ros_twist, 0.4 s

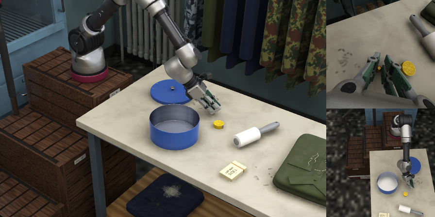R 334 -736 36, 36 -54 -76, -83 -56 0, 15. Camera -1166 -1606 1194, 66 50 -56, 61 -80 0

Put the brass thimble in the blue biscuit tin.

twist: {linear: {x: -0.014, y: 0.002, z: 0.171}, angular: {x: 0.03, y: 0.00, z: -0.12}}
gripper: {position: 0.000}
